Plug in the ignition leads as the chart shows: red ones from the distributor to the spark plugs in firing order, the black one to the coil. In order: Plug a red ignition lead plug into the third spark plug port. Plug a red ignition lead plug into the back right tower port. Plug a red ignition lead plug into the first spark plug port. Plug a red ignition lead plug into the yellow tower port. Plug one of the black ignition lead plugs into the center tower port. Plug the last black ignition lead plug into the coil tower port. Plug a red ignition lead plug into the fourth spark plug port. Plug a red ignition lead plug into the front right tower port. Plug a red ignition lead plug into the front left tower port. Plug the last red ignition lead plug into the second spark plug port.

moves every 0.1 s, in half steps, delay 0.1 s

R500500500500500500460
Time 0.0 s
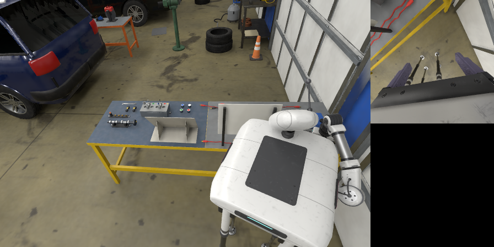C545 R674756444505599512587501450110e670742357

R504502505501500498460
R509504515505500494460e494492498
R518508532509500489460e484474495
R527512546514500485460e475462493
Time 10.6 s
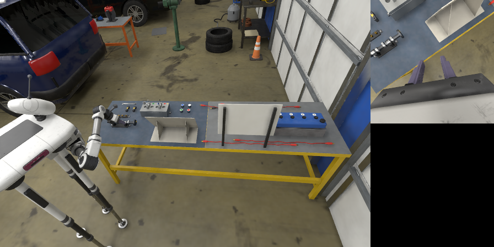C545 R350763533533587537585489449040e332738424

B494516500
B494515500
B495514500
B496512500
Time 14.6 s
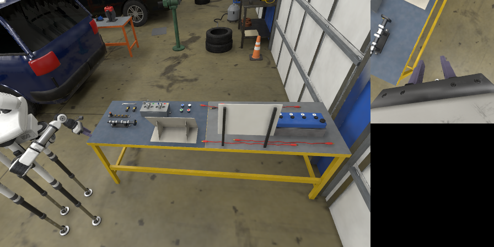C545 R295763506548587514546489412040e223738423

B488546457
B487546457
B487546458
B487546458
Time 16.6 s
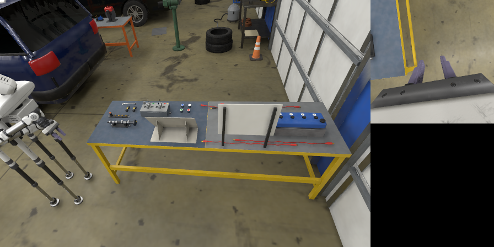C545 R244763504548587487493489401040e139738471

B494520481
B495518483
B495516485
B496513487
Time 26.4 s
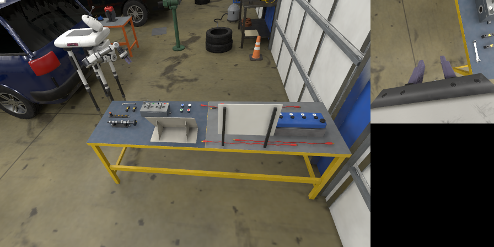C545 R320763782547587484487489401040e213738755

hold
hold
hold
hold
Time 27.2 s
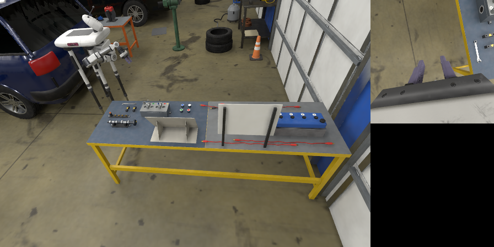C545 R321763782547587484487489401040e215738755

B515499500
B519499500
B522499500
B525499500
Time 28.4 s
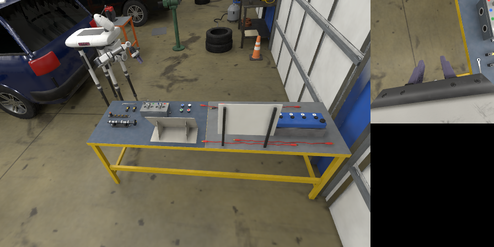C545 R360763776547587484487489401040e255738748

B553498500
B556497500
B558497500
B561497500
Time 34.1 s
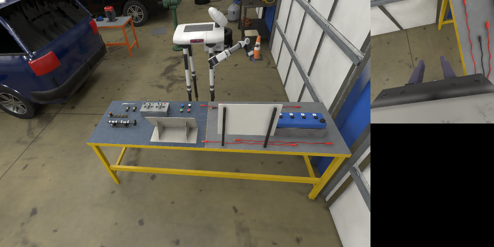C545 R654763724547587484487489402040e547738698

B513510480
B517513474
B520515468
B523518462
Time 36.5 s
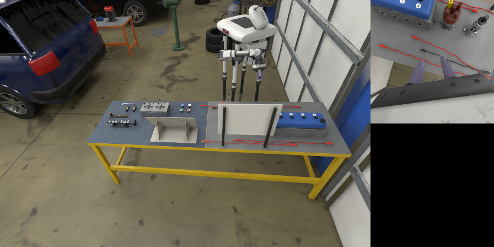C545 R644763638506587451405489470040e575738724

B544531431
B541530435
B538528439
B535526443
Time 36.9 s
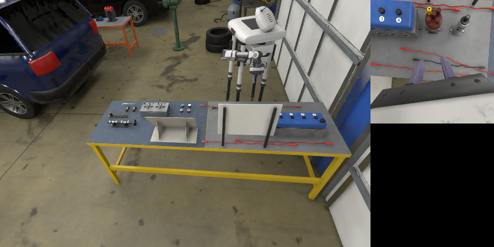C545 R632763626495587450401489490040e582738725

B533524448
B530522453
B526520459
B522517465
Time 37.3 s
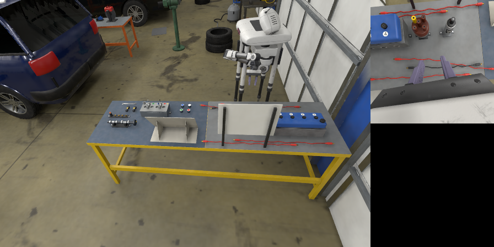C545 R622763619488587452401489505040e587738724

B518514471
B514511476
B510508482
B507506489
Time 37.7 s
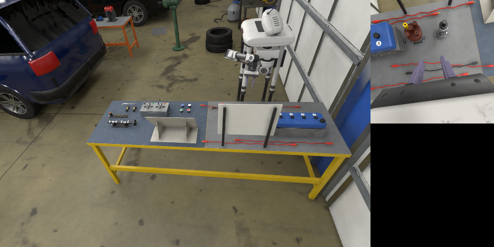C545 R616763616484587453402489514040e590738724

hold
hold
hold
hold
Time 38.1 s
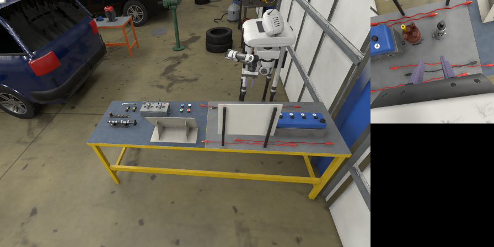C545 R615763616483587453402489515040e590738723

hold
R515504491500496500497
R529508482500492500500
R551514466503484500500
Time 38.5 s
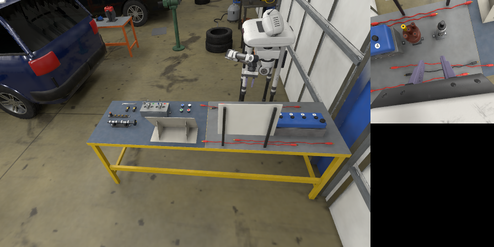C545 R617763615484587453401489513040e589737721

R571520454503478500500
R586524448503476500500
R590526446503474500500
R593524445503472500500
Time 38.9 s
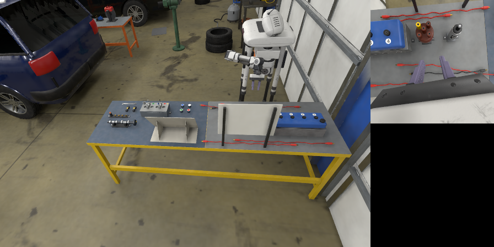C545 R633768605492588453401489497037e586732703

R593524448503472500500
R593526448503472500500e495500385
R593526448503472500500e497520374
R594526447502474497500e509514378
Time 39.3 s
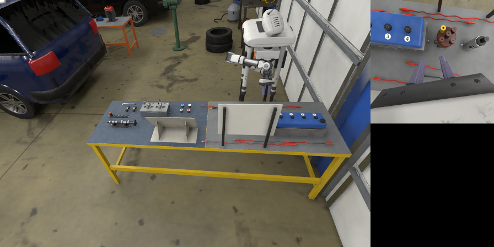C545 R654774594501589455404489475037e586731677

R592526447501474498500
R593524448503472500500
R593524448503472500500
R592526447503472500500
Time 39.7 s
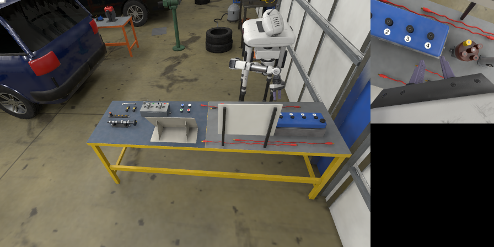C545 R674779583511590458411491456037e592730653

R587526446503472500500
R575524439501474498500
R557522430501474498500
R530520419503472500500
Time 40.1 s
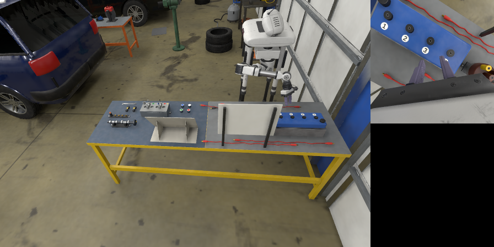C545 R692785570519591463421492439037e603734634

R507518406504472498500
R492516400504472498500
R486516398501472498500
R484514397501474498500
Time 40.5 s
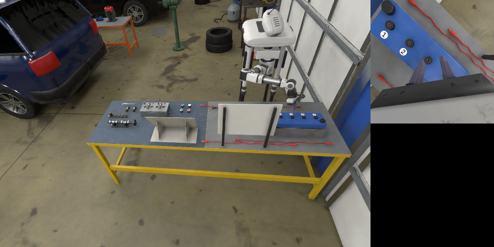C545 R695788550527592471436494423037e609743623

R483516398503474500500
R484518399503474500500
R485522405503472500500
R486540426501472498500
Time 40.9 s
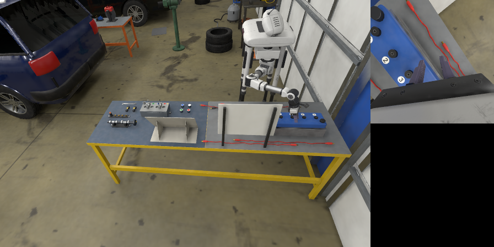C545 R692792528532593479453497412037e622750611

R489560449501474498500
R492582474503474500500
R496596492503474500500
R499598502501476498500
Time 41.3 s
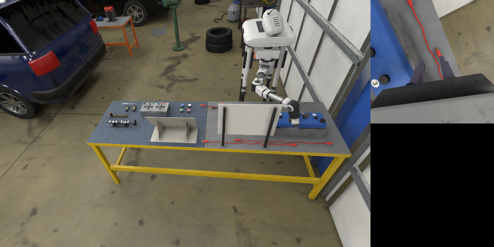C545 R691807519536593489473499404037e630761606

R498590503501480498500
R498570503502486501500
R499548502502492501500
R500526500500496500500
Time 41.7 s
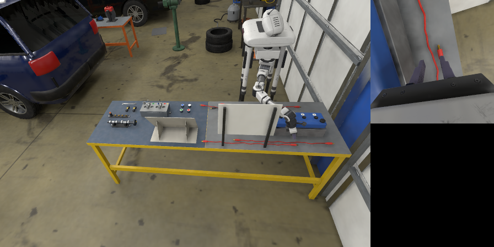C545 R691824519537593495486500401037e633769605

R500514500
hold
hold
hold
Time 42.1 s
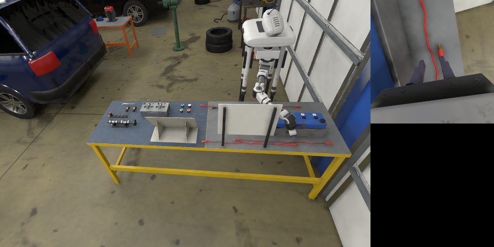C545 R691827519537593495487500401037e633770605

R501512493500500500492
R502526484
R506540476
R506548472
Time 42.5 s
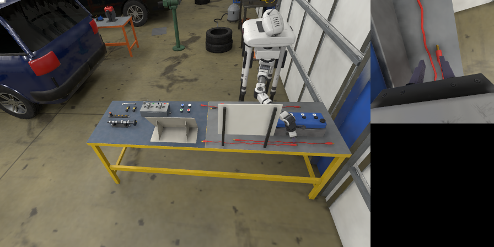C545 R692832516537593496487501401032e637773603

R504546475
R503538482497500500471
R503524490
R501512493
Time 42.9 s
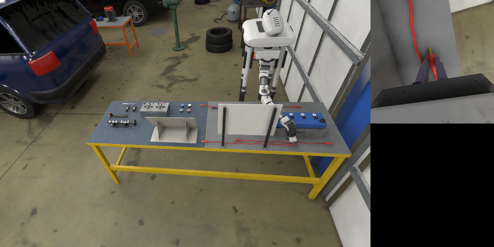C545 R692839512537593495487500401017e644776601

hold
R501512496
hold
hold
R501512496500502500510
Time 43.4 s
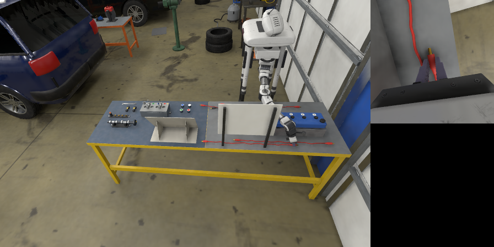C545 R692839512537593495487500401017e645776601

hold
R501512496499500502500
hold
hold
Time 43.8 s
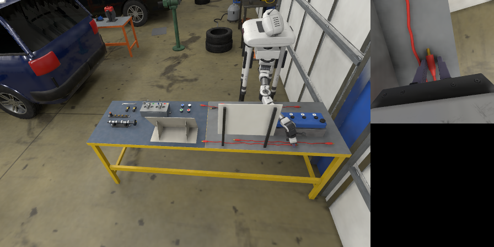C545 R693841511537593495487500401027e646777601

hold
R500500500
R500504500
R502506501
R503510500
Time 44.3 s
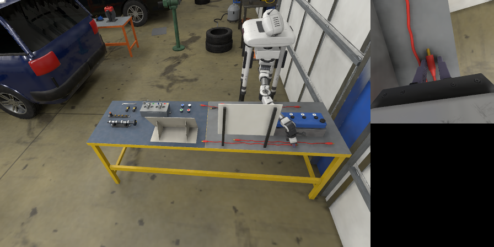C545 R693841511537593495487500401027e646777601

hold
R503510500501500498474
hold
hold
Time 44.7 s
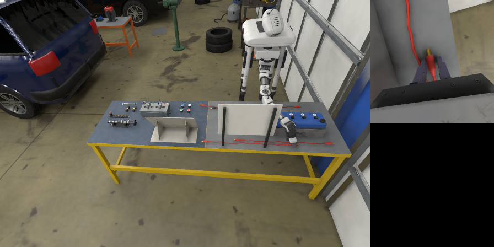C545 R693841511537593494486499401026e646777601

hold
hold
hold
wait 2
R501500508502500501500
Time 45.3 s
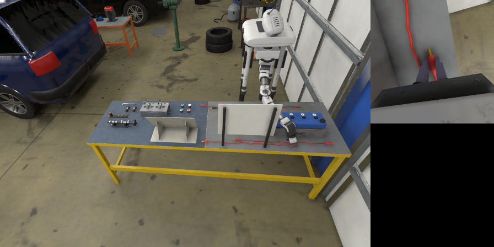C545 R693841511537593494486499401017e646777601

R501486516500498503500
R495460519498496509500
R490436523496494515500
R488424521493488522500
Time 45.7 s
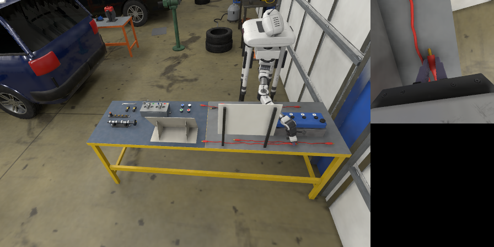C545 R692835514533594494488497401017e639772602

R488422516491484528500
R489416507491484531500
R492414501490484533500
R494414498490484533500
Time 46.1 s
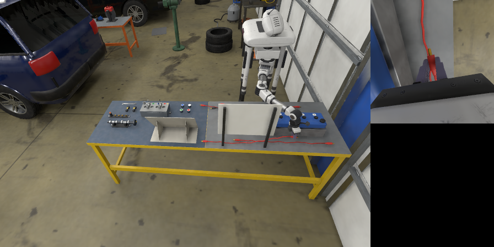C545 R689818517513598489501489401017e638757603

R493416502490484533500
R498428516487484533500
R501440531487484533500
R504456551490484533500
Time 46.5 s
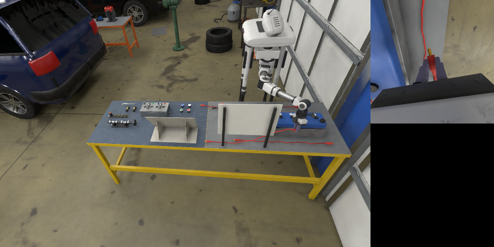C545 R689801519491597479517481403017e639744604

R509468567490484533500
R510474576490484533500
R510474579490484533500e494456518
R510476579490486533500e494480511
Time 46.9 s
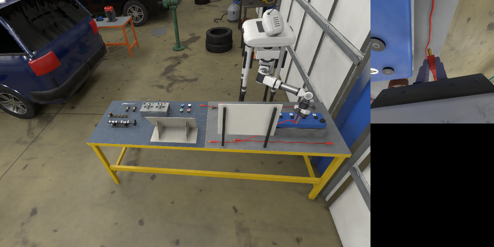C545 R690794534471590469534479408017e636732609

R513476578490486533500e499482507
R514474577490484533500
R516472578489484534500
R514472579489484534500
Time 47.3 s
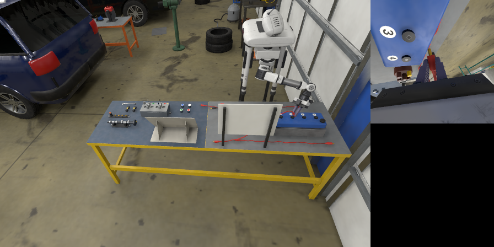C545 R693789551455578456549481415017e637726611

R516474573490486533500
R523480556490486533500
R530488533490484533500
R532498497490484533500
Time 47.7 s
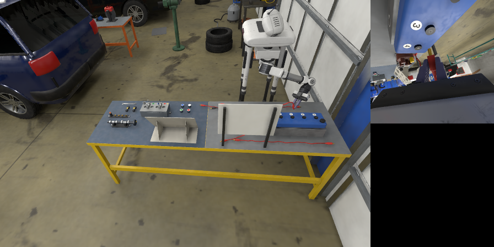C545 R696784565443560444563488423017e647718612

R526508470490486533500
R506512456490488530500
R489514459492488524500
R486514472495490514500
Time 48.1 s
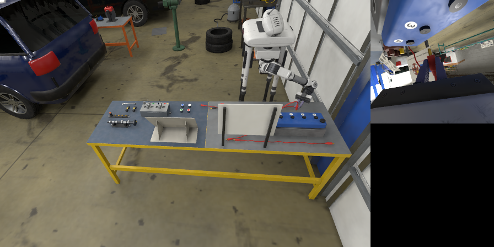C545 R700786559438542434572498431017e656720609

R491514485498494506500
R495510494
R498506499499500502500
hold
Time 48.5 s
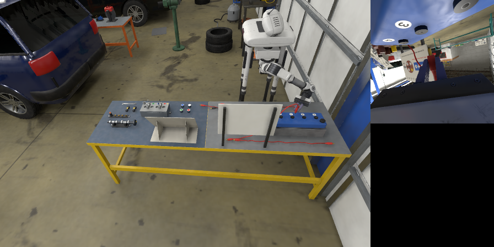C545 R698788556439538431575500434017e657721608

hold
R500500500
hold
R499500502
R495502504499500502500
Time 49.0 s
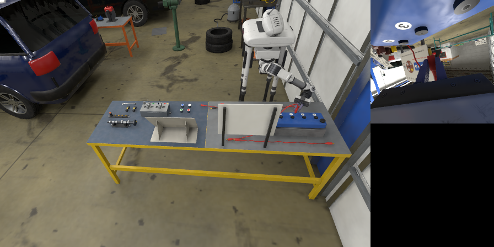C545 R698788556438537431575500433017e657721608

R492504507
R492510507496500502500
R494518505
R498526503
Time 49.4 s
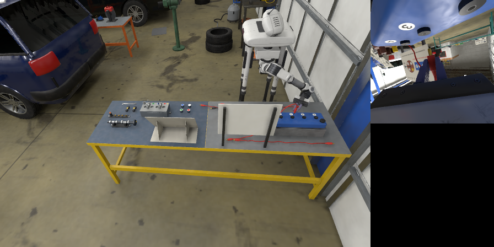C545 R697790557438535430575499433017e656722608

R499530502
R500530500
R501528498
R500522500
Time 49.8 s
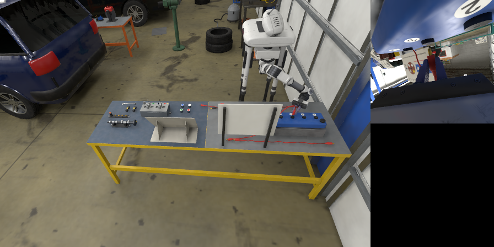C545 R696796558438535430575499433017e658726606

R500518500
R500510500
R500506500
hold
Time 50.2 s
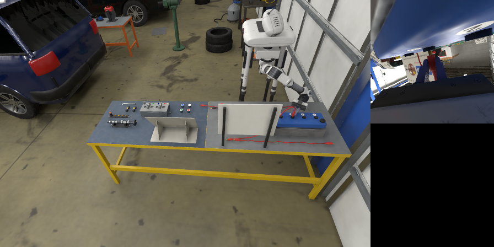C545 R696799558438535430574499433017e658727605

hold
R500516500
R500526500501500498500
R498530499505500496500
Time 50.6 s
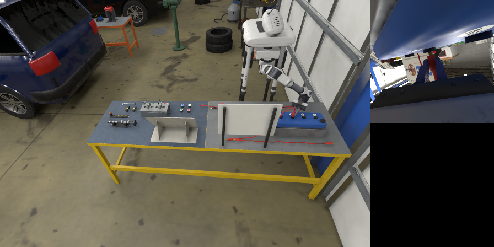C545 R696800558438534430574499433017e659729604

R498532499509500495500
R498526499512500491500
R497526498513500490500e477512500
R497526498512498491500
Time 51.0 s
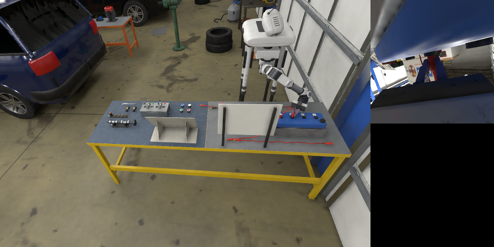C545 R696802558438538431574498433017e657730604

hold
hold
hold
R498510499504500498500
